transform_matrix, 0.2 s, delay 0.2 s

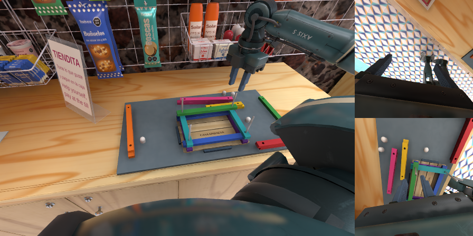R 363 -473 174, 1 0 -100, -100 4 -1, 34. L 420 419 337, 0 0 -100, 0 -100 0, 110. Base. Head -34 46. Camera 96 -45 475, 58 -39 -71, -56 -83 0
right matrix: -0.042 -0.999 0.014 0.363 -0.999 0.042 -0.004 -0.473 0.003 -0.014 -1.000 0.174; gripper: 0.034
left matrix: 1.000 0.000 0.000 0.420 0.000 -1.000 0.000 0.419 0.000 0.000 -1.000 0.337; gripper: 0.110
base: 0.000 0.000 0.000
head: -0.589 0.796

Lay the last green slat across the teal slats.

right matrix: 0.521 -0.854 0.006 0.326 -0.854 -0.521 -0.007 -0.570 0.010 -0.002 -1.000 0.145
